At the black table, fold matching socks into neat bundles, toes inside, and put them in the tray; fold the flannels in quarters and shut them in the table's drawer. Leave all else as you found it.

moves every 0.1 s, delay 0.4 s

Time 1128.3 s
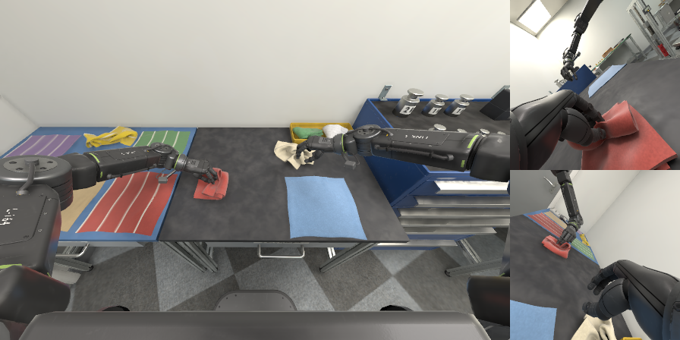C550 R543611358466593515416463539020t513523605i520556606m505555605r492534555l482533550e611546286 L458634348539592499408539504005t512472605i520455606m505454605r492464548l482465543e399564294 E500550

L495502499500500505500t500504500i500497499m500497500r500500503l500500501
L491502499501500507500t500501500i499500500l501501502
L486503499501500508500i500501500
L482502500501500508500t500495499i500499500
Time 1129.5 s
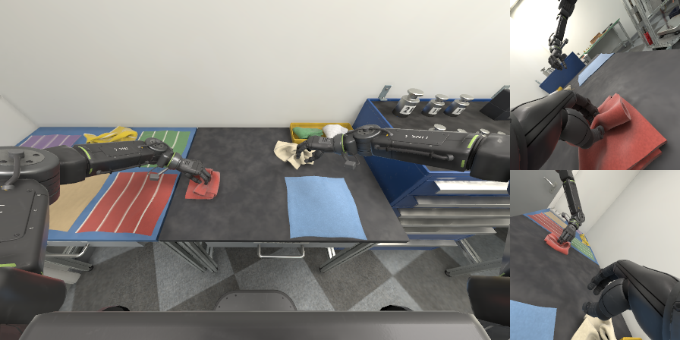C550 R543611358466593515416463539020t513523605i520556606m505555605r492534555l482533550e611546286 L446636349520598499402521504009t513467602i519445604m506446604r492466553l483467547e398558293 E500550

L481497500t500503501m500500501
L483494500r500499500l500499501
L486490500500500501500r500500502l500500502
L489486500l500501502
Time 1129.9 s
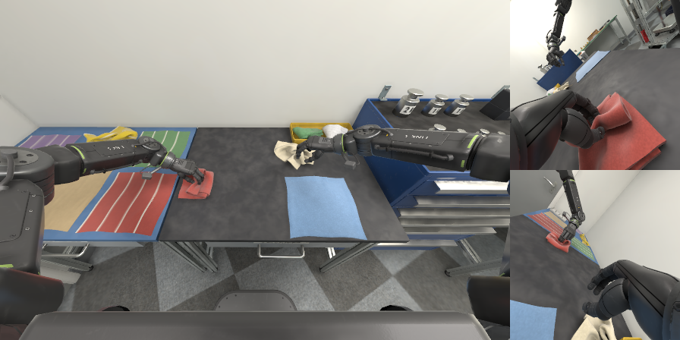C550 R543611358466593515416463539020t513523605i520556606m505555605r492534555l482533550e611546286 L438636349517599500402517504013t513470603i519444605m506446604r492466550l482466545e396558292 E500550

L493483499500496500500t500501501r500500502l500501502
L497481497500492500500r500500502
L501479496500488500500l500500501
L504477494500487500500l500500501
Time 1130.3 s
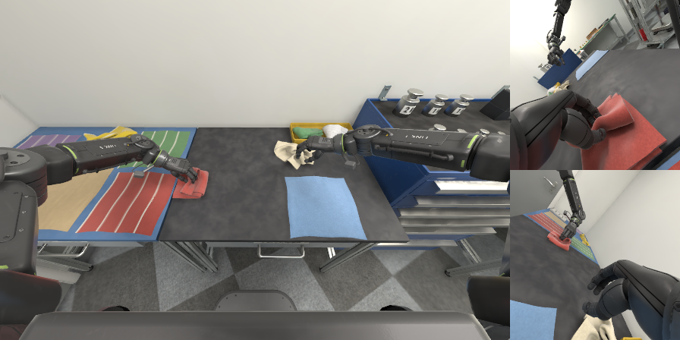C550 R543611358466593515416463539020t513523605i520556606m505555605r492534555l482533550e611546286 L434633349516599500401516504014t513472604i519444606m506446605r492466552l482467547e395556291 E500550

L507475493500487500500t500504500m500499500r500500502l500500501e484489483
L509475492500487500500t500505500i501499500m500497500l500500501e484491481
L508481494l500500501e489496486
L505489496500495499500
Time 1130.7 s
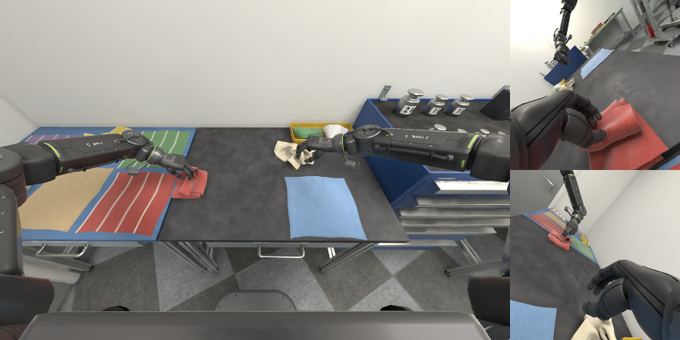C550 R543611358466593515416463539020t513523605i520556606m505555605r492534555l482533550e611546286 L434627349516599502401516494015t513473604i519444606m506446605r492466553l482467548e390551286 E500550

L502496498r500501501
Ll501500501
hold
hold
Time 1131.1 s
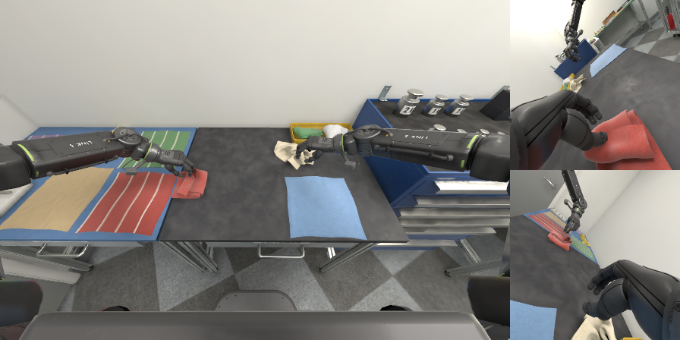C550 R543611358466593515416463539020t513523605i520556606m505555605r492534555l482533550e611546286 L436621347515599503403516482022t513477605i520443606m506443605r492466555l482467549e386549281 E500550

L503500500500502501500t500502500i500498500m500499500
L505502501500504502500
L508505502500506502500
L508508502500508502500
L509512502500509502500
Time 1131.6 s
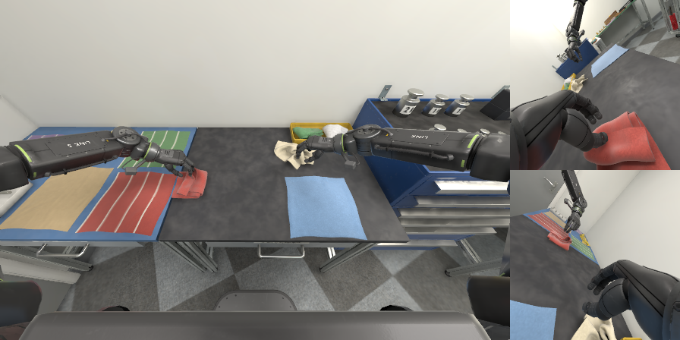C550 R543611358466593515416463539020t513523605i520556606m505555605r492534555l482533550e611546286 L436621347516599503403516483022t513478604i520443606m506443605r492467556l482467550e386549281 E500550

L508515502500510503500
L506518501500510503500
L504519501500508503500
L502521500500506502500
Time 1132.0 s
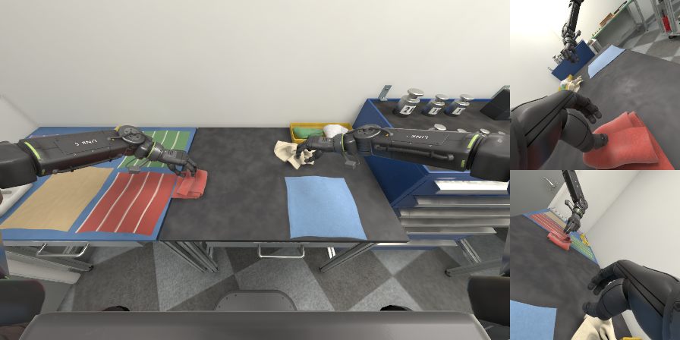C550 R543611358466593515416463539020t513523605i520556606m505555605r492534555l482533550e611546286 L438623348514599502401514490025t513479604i520442606m506442605r492467556l483467550e389550285 E500550

L501523500
L499523499
L499521499
L499514499
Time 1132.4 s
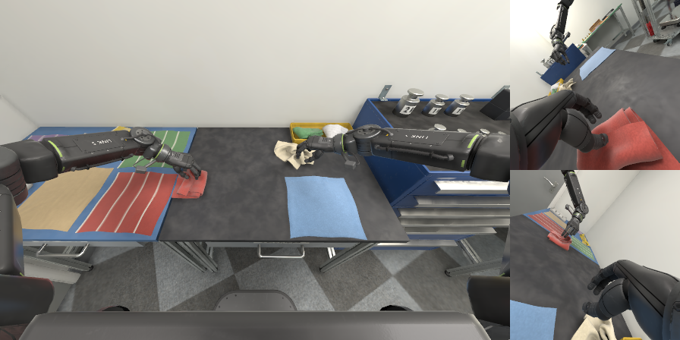C550 R543611358466593515416463539020t513523605i520556606m505555605r492534555l482533550e611546286 L440629349511599500401511499025t513479604i520442606m506442605r492467556l483467550e393553289 E500550

hold
hold
Lt500502500
hold
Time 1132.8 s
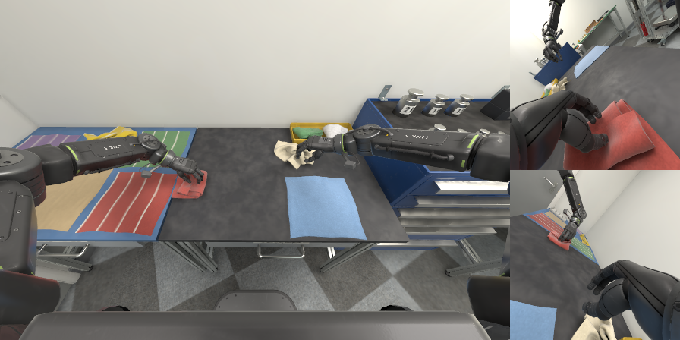C550 R543611358466593515416463539020t513523605i520556606m505555605r492534555l482533550e611546286 L440636349510599500401510501024t513479604i520442606m506442605r492467556l483467550e395558291 E500550

hold
L502503499500500504500t500503501
L504504499500500508500
L506504499500500512500
L507504499500500512500
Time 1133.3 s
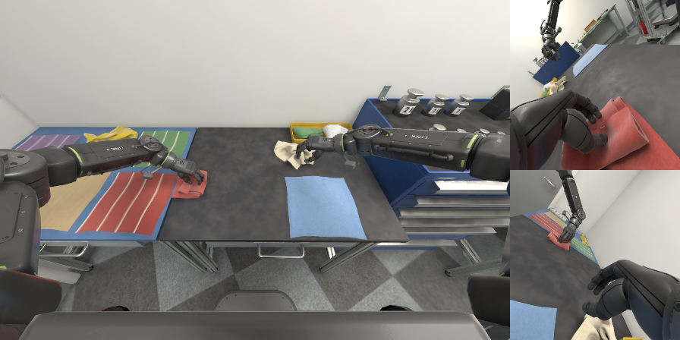C550 R543611358466593515416463539020t513523605i520556606m505555605r492534555l482533550e611546287 L440637349510599500401510501024t513479604i520441606m506442605r492467556l483467550e395558291 E500550

L505503499500500509500t499502501
L503503499m500499501
L501503499500500502500t499499501m500498501
Lt499498500i499500500
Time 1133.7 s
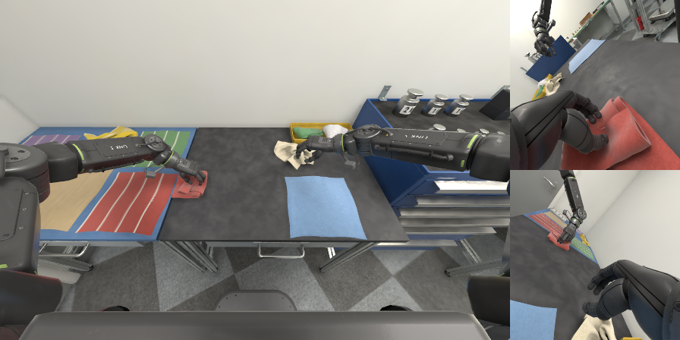C550 R543611358466593515416463539020t513523605i520556606m505555605r492534555l482533550e611546287 L441637349498600500400498501027t513481605i520442605m506443605r492467556l483467550e397554293 E500550

hold
Lt499497500m499498501
L501503499t500492499i500505500m500505500
L503503499
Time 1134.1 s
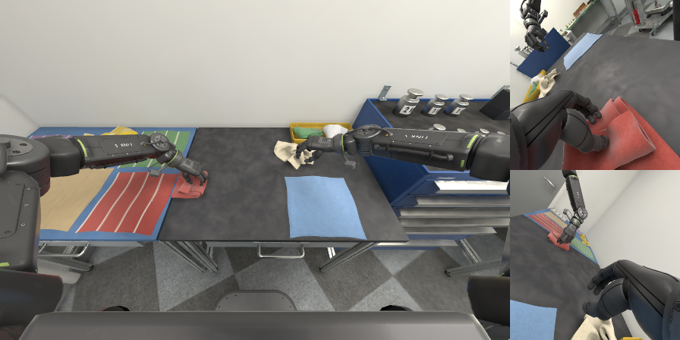C550 R543611358466593515416463539020t513523605i520556606m505555605r492534555l482533550e611546287 L442637349494600500400494501027t513482605i519442605m506443605r492467556l483467550e398553294 E500550

L506503499t500496499i500505500m500506500
L509503498i500506500m500505500
L510502498500500500500i500506500m500505500
L512502498t500497500i500506500m500506500
L512502499i500506500m500506500
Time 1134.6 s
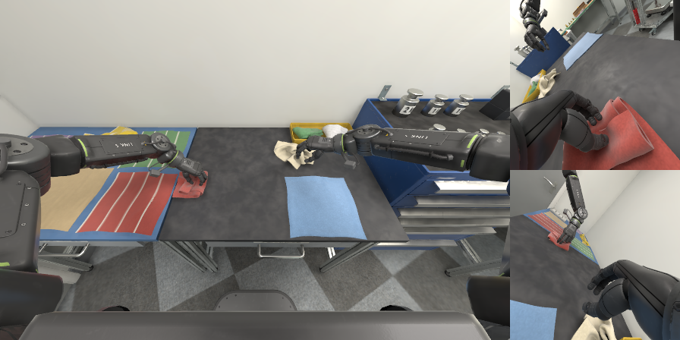C550 R543611358466593515416463539020t513523605i520556606m505555605r492534555l482533550e611546287 L442637349494600500400494501022t513481605i520446606m505447605r492467556l483467550e398553294 E500550

L513503499i500507500m500506500
L514503499t501494499i500507499m500506499
L514503498500500500500i500507498m500506499
L514502498t501490499
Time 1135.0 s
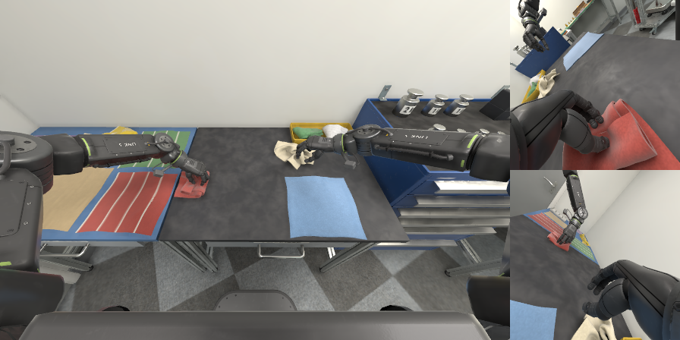C550 R543611358466593515416463539020t513523605i520556606m505555605r492534555l482533550e611546287 L446637349494600500400494501020t512486605i520453606m505453606r492467556l483467550e400552295 E500550

L513502498t502482498i499504499m499504498r500500499l500500499
L513502499t502474495i498505498m499506496r500500497l500500498
L512502499t503469491i497508496m499509494
L511502499t503472492i497508496m499509495l500500498
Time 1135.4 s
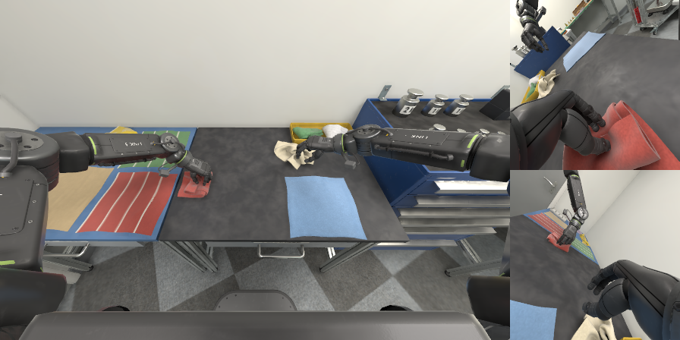C550 R543611358466593515416463539020t513523605i520556606m505555605r492534555l482533550e611546286 L450637349493600500400493501015t511488605i520461605m506459606r492467556l483467550e402552297 E500550

L509502498500500500500r500500497l500500498
L507502498
Lt503477492m500508496l501500498
Lt503476492i497505497r500500498
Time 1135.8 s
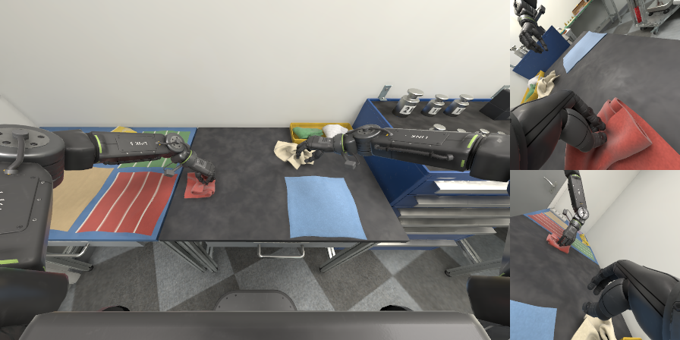C550 R543611358466593515416463539020t513523605i520556606m505555605r492534555l482533550e611546286 L454637349493600500400493501000t512476604i519465603m503462603r492467553l482467548e403551298 E500550

Lr500500498l500499498
Lm499508496r500500498l500500498
Ll500500498
L500502499500500499500m499509495r499499499l500499499
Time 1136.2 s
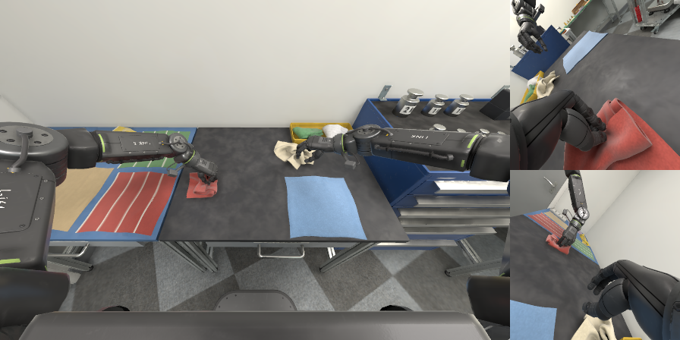C550 R543611358466593515416463539020t513523605i520556606m505555605r492534555l482533550e611546286 L455637349492600500400492501000t512476605i519466603m504463604r492467550l483467545e404551299 E500550

L499499499500500498500t503475491l500499499
L497495499500500496500r500499499
L495491499500500494500r500499499l500499499
L494488499500500493500
L493485498500500493500r500499499
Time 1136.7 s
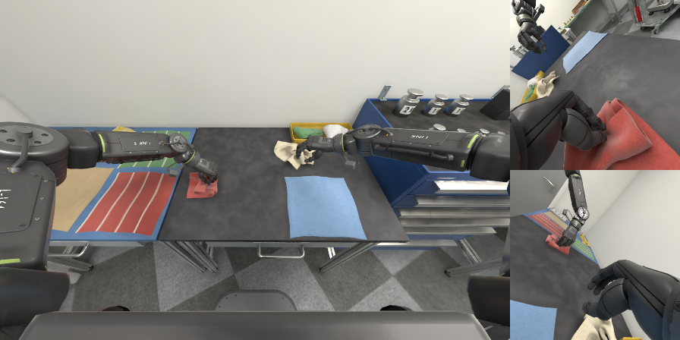C550 R543611358466593515416463539020t513523605i520556606m505555605r492534555l482533550e611546286 L455637349493600501400493501000t512476605i519466603m505463604r492466548l482466543e404551299 E500550

L493484498500500493500r500499499
L493485498500500493500
L494487499500500494500
hold
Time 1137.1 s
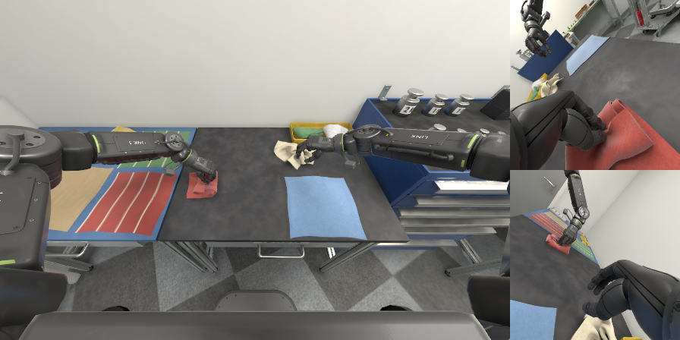C550 R543611358466593515416463539020t513523605i520556606m505555605r492534555l482533550e611546286 L454634349498600501400498501000t512475604i519465603m505464604r492465547l482465543e401551296 E500550

hold
L500498499500500499500
L500499499
hold
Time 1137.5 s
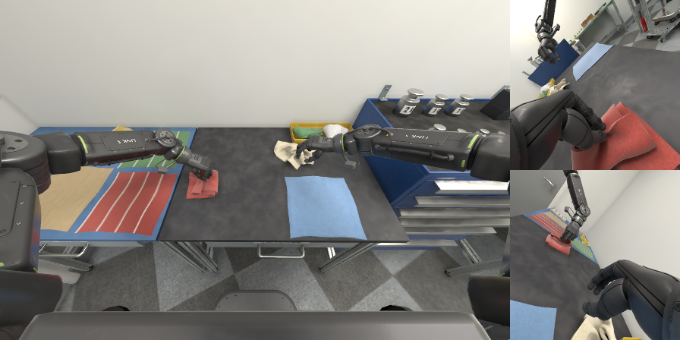C550 R543611358466593515416463539020t513523605i520556606m505555605r492534555l482533550e611546286 L452630349506600501400506501000t512475604i519465603m505464604r492464547l482465542e398551293 E500550

hold
L498496499500500498500
L495493499500500495500
L493491500500500493500
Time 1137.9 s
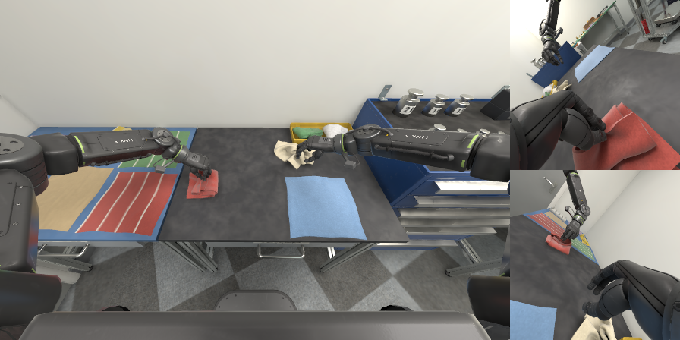C550 R543611358466593515416463539020t513523605i520556606m505555605r492534555l482533550e611546286 L452629349507600501400507501000t512475604i519465603m505464604r492464547l482465542e397552293 E500550

L491491499499500491500
L489492499499500490500
L487494499499500489500
L485496500500500489500
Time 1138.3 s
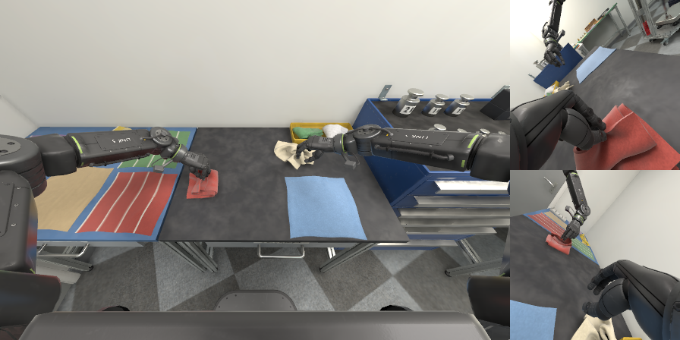C550 R543611358466593515416463539020t513523605i520556606m505555605r492534555l482533550e611546286 L451627349512599501401512501000t512475604i519465603m505464604r492464547l482465542e396552292 E500550

L483500499500500488500
L481504499500500488500
L480507499500500488500
L483509499500500488500
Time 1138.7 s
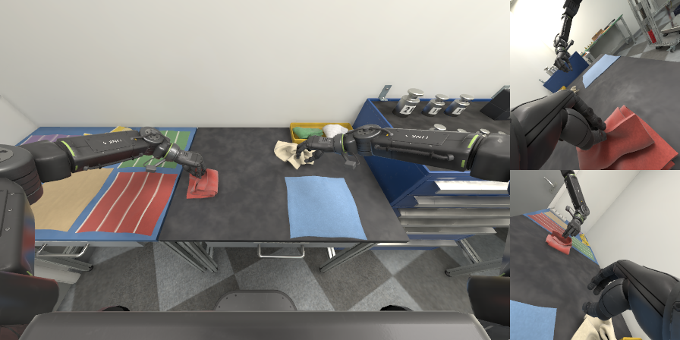C550 R543611358466593515416463539020t513523605i520556606m505555605r492534555l482533550e611546286 L447625349524597500403524501000t512475604i519465603m505464604r492464547l482465542e394555290 E500550

L486511499500500488500
L489512499500500489500
L492513499500500490500
L495513499500500491500
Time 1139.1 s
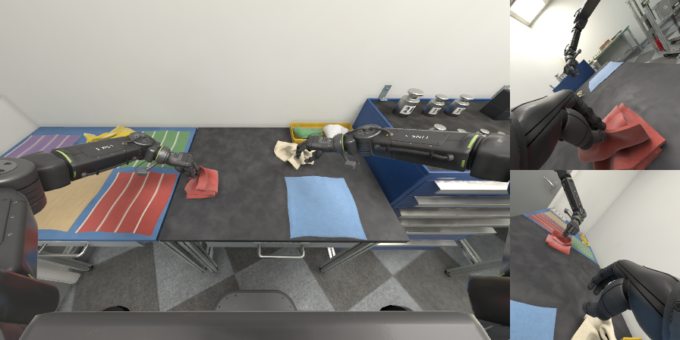C550 R543611358466593515416463539020t513523605i520556606m505555605r492534555l482533550e611546286 L442628349537593499407537501000t512474604i520465603m505464604r492464547l482465542e393561288 E500550

L497512498500499493500
L498508499500499495500
hold
hold
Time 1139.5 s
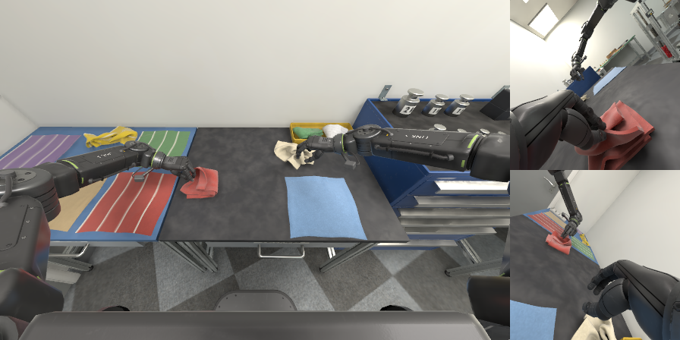C550 R543611358466593515416463539020t513523605i520556606m505555605r492534555l482533550e611546286 L439632349547588499412547501000t512474604i520465603m505464604r492464547l482465542e395568288 E500550

hold
hold
hold
L501501499501500501500t503479493i497504498m499505496r500500501l500500501
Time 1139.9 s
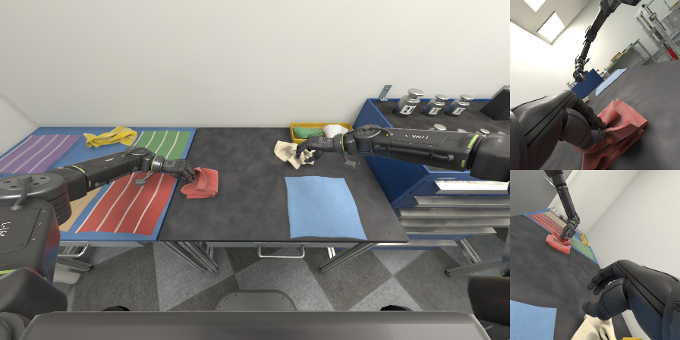C550 R543611358466593515416463539020t513523605i520556606m505555605r492534555l482533550e611546286 L439633349550586500414550500000t512474604i520465603m505464604r492464547l482465542e396571288 E500550

L502503499500501502500t502489497i500496501m500495499l501501503
L502504499500501503500t501500500i501484503m500483501r500501505l501502505
L501504499500500503500t501505500i502482502m500482501r500501507l501502506
L499502499500500503500t500508501i500481500m500482501r500501506l500501504
L497501498500500503500i500489499m500492500l500500503
L494500498500500503500t499505500i499496499r500500502
L492499499501500504500m500501500l500500501
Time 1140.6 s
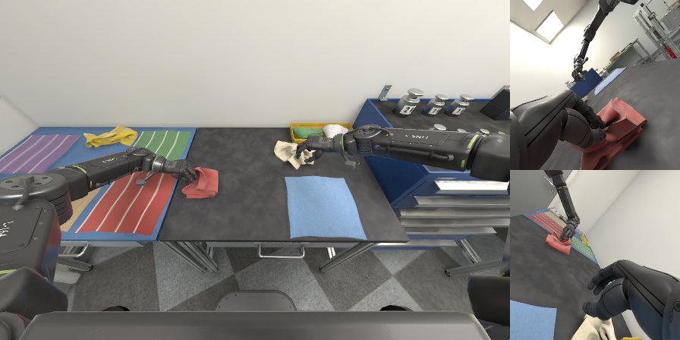C550 R543611358466593515416463539020t513523605i520556606m505555605r492534555l482533550e611546286 L439635349548588499412548501008t513472604i520453606m505450605r492466551l483467547e396571289 E500550

L490498499501500504500i500501500
L489497499500500505500t500503500
L488496499500500506500
L488495498500500506500
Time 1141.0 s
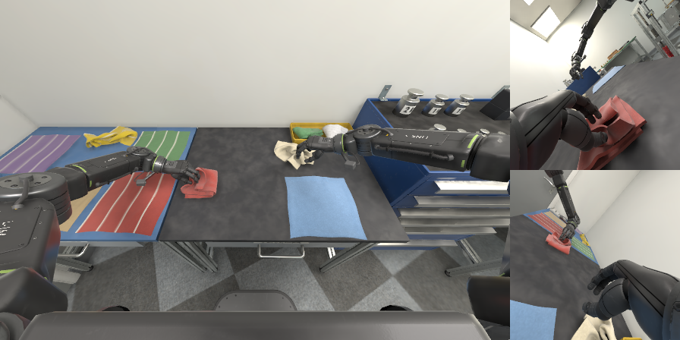C550 R543611358466593515416463539020t513523605i520556606m505555605r492534555l482533550e611546286 L438635349545589499411545501023t513478604i520442605m505442605r492466555l482467550e396570289 E500550

L489494498500500506500
L492492498500500507500t500499500
L496489498500500508500
L500486497500500510500t500498500
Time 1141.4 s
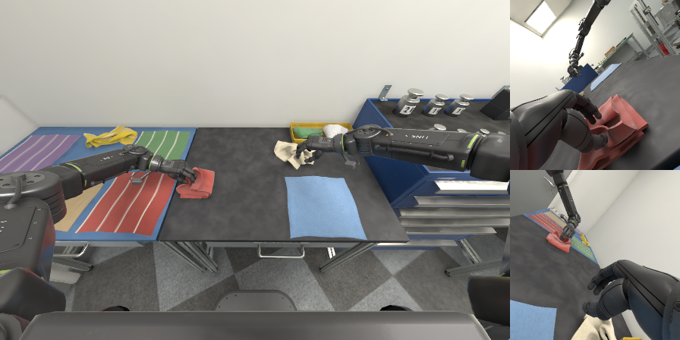C550 R543611358466593515416463539020t513523605i520556606m505555605r492534555l482533550e611546286 L434634349539592500408539501025t512480604i520443605m505443605r492466555l482467550e394567288 E500550

L503482496501500511500
L505479496501500512500
L508480495500500512500
L510482495500500511500
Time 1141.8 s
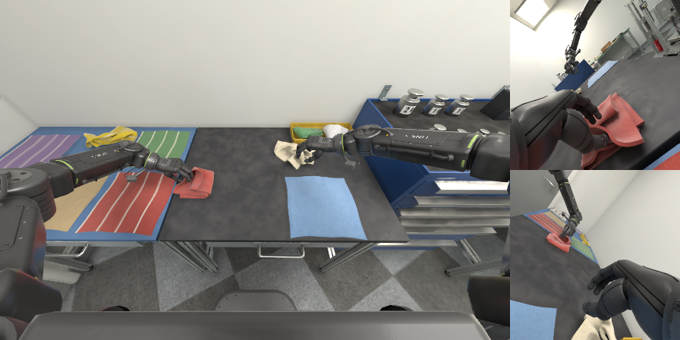C550 R543611358466593515416463539020t513523605i520556606m505555605r492534555l482533550e611546286 L432632349531595500405531501024t512479604i520443605m505443605r492466555l482467550e392563287 E500550

L515486495500500509500
L520488495500500508500
Re499500501 L527490495500500507500e506483507
L529492495500500507500
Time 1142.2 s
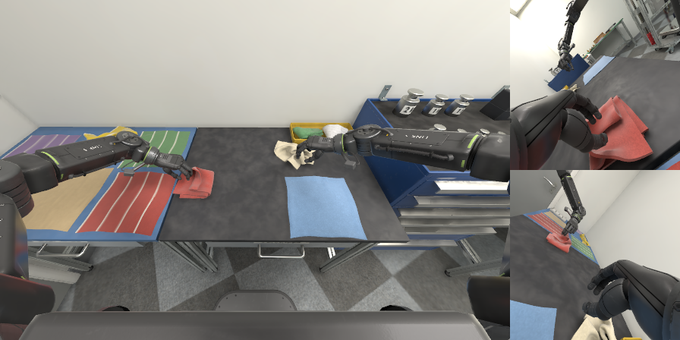C550 R543611358466593515416463539020t513523605i520556606m505555605r492534555l482533550e611546286 L433626348518598500402518501023t512479604i520443605m505443605r492466555l482467550e389556285 E500550

L523495496
L513497497
hold
hold
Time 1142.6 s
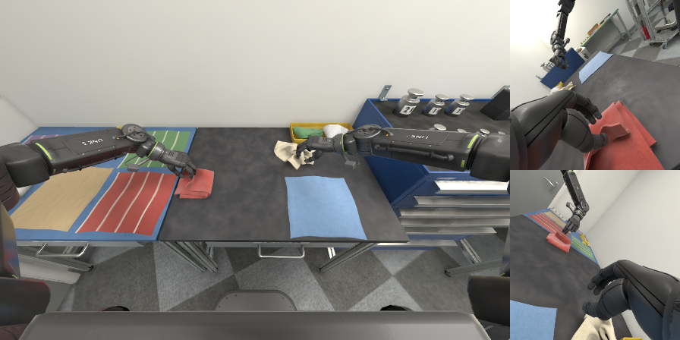C550 R543611358466593515416463539020t513523605i520556606m505555605r492534555l482533550e611546286 L440623346509600500400509501023t512479604i520443605m505443605r492466555l482467550e390550286 E500550

hold
hold
R500497499 L500497499
R500491499e499492501 L500491499e501492502
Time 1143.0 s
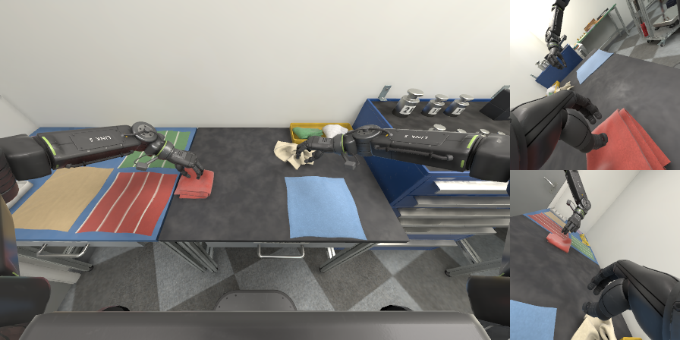C550 R543611358466593515416463539020t513523605i520556606m505555605r492534555l482533550e611546286 L443622346507600500400507501023t512479604i520443605m505443605r492466555l482467550e391549287 E500550

R500481499e499483501 L500481499e502482502
R500472499e499475501 L500472499e501475501
R500467498e499471501 L500467498e501472501
R500468498e499472501 L500469498e501473501
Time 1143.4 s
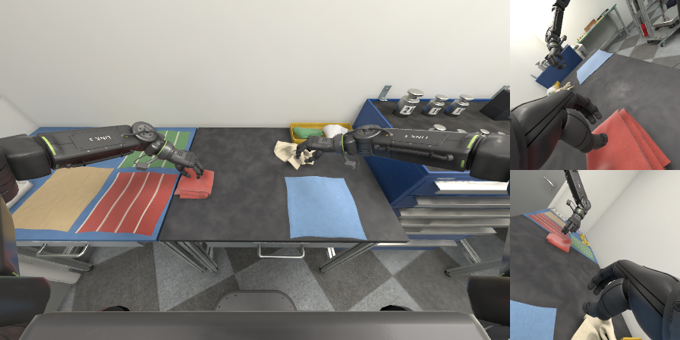C550 R543611358466593515416463539020t513523605i520556606m505555605r492534555l482533550e611546286 L443622346507600500400507501023t512479604i520443605m505443605r492466555l482467550e391549287 E500550

R500473499e499475501 L500473499e501476501
R500476499e499477502 L500476499e502477502
R500480499e498479503 L500480499e502478503
Re498485503 L500487499
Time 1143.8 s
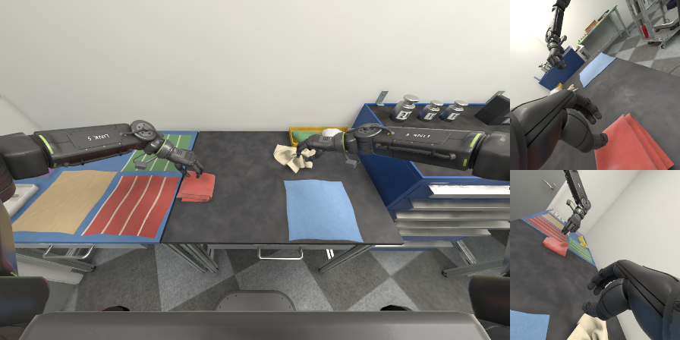C550 R543609358466593515416463539020t513523605i520556606m505555605r492534555l482533550e611545286 L444620346508600500400508501023t512479604i520443605m505443605r492466555l482467550e391548287 E500550

hold
R500498499
hold
hold
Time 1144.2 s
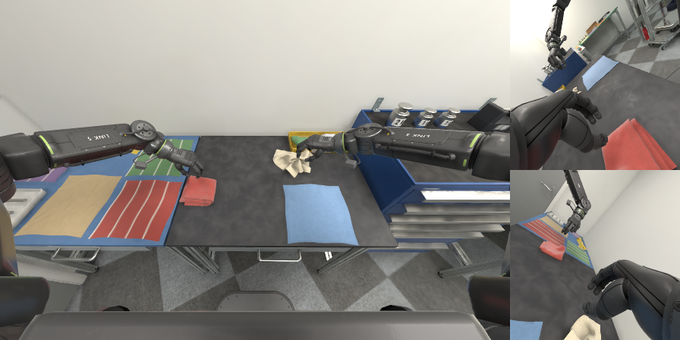C550 R543611358466593515416463539020t513523605i520556606m505555605r492534555l482533550e611546286 L443622346508600500400508501023t512479604i520443605m505443605r492466555l482467550e391549287 E500550

hold
hold
B499497500
B495490500
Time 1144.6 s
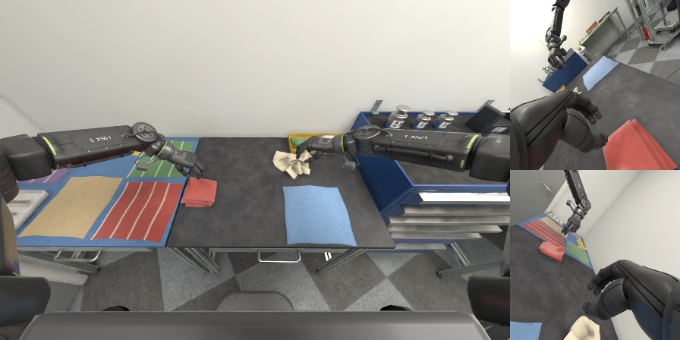C550 R543611358466593515416463539020t513523605i520556606m505555605r492534555l482533550e611546286 L444623346508600500400508501023t512479604i520443605m505443605r492466555l482467550e391549287 E500550

B489478500
B483467501
B478456501
B474448501
B471443500
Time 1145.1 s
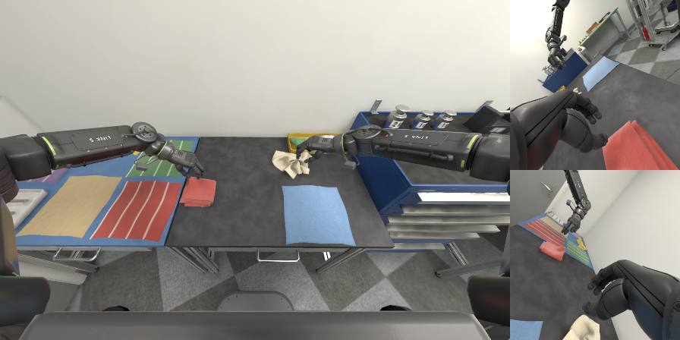C550 R544611357466593515416463539020t513523605i520556606m505555605r492534555l482533550e613546285 L444623345508600500400508501023t512479604i520443605m505443605r492466555l482467550e393549286 E500550

B470440500
B470439501
B471441501
B473446501
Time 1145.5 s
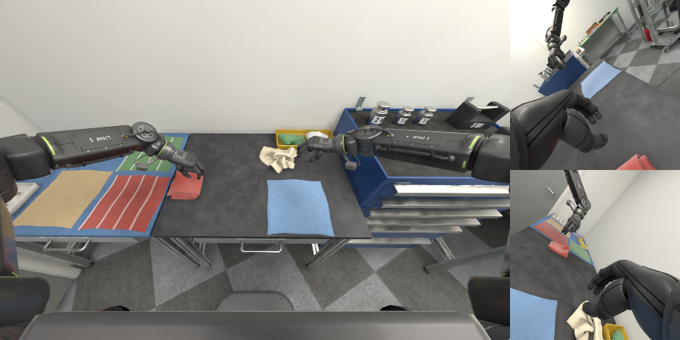C550 R544611358466593515416463539020t513523605i520556606m505555605r492534555l482533550e611546286 L444622346507600500400507501023t512479604i520443605m505443605r492466555l482467550e391549287 E500550

B476453500
B481461500
L497500500500500500500 B486472500
B492484500
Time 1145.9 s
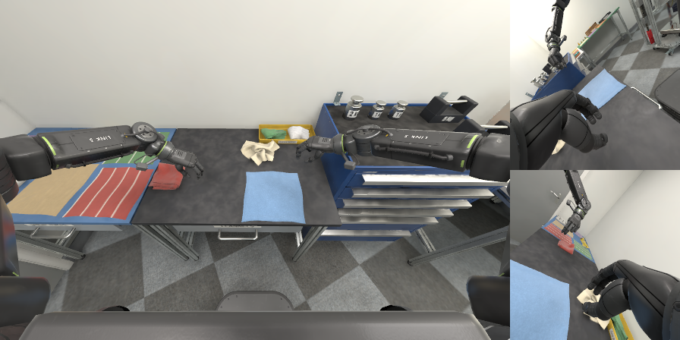C550 R543611358466593515416462539020t513523605i520556606m505555605r492534555l482533550e607546288 L443622346507600500400507501023t512479604i520443605m505443605r492466555l482467550e388549289 E500550

hold
hold
hold
hold
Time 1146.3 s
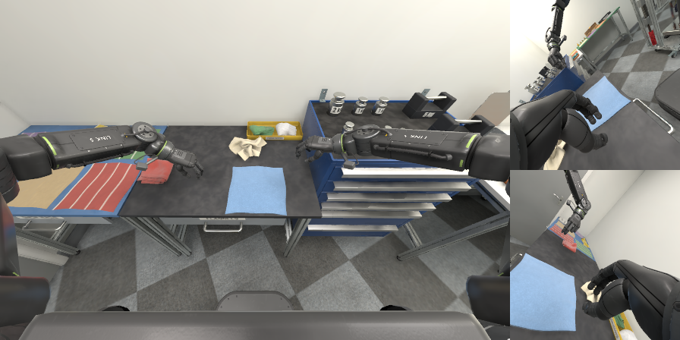C550 R543611358465593515416462539020t513523605i520556606m505555605r492534555l482533550e609546287 L443622346507600500400507501023t512479604i520443605m505443605r492466555l482467550e389549288 E500550

hold
R500502495501502501500t500499500i500501500m500502500 L505500496501496499500t500503500i500496500m500497500
R497506493501505501500t500493500i500506500m500507500 L508502496501492497500t500506500i500494500m500494500
R494510491501508501500t500492500i500507500m500508500 L510504495502488495500
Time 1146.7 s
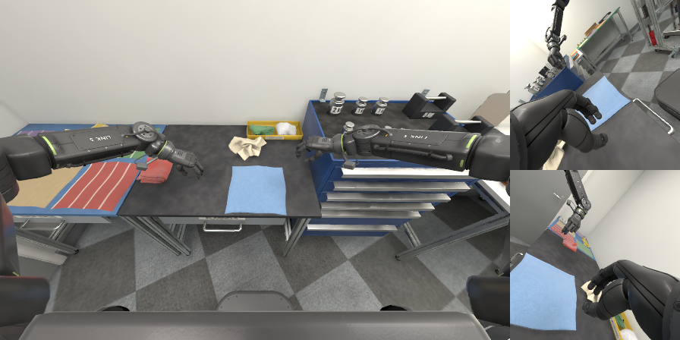C550 R544611358466593515416463539020t513523605i520556606m505555605r492534555l482533550e612546286 L444623346507600500400507501023t512479604i520443605m505443605r492466555l482467550e392549287 E500550

R493512489502509502500 L512505493502487494500
R493514487502510502500 L514507492503485493500
R493516485502511502500 L516508491503483492500
R492518484502512502500 L517510490503481492500
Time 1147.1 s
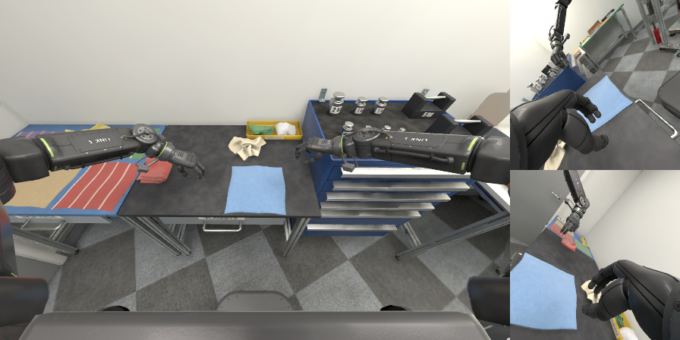C550 R542613356466592518419462544032t513517605i520561606m506562605r492534555l482533550e612547285 L446623345510599502401510492034t512484604i520438605m505438605r492466555l482467550e390549285 E500550

R491520483502513503500 L518512489503480491500
R491522482503514503500 L518513489503480491500
R491523481503514503500 L519515488503479490500
R492524480503515503500 L519515487504478490500
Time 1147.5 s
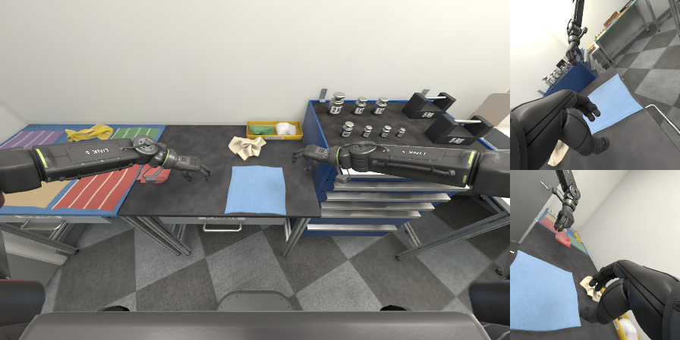C550 R540618353466591523425459551035t513515605i520563606m506563605r492534555l482533550e615552282 L451626343517598507404518477035t512484604i520437605m505437605r492466555l482467550e386551282 E500550

R491525480503515503500 L519517486504477490500
R491526479503515503500 L518518486505477491500
R491527479504515503500 L518519486505477492500
R491528478504515503500 L518520486506478493500
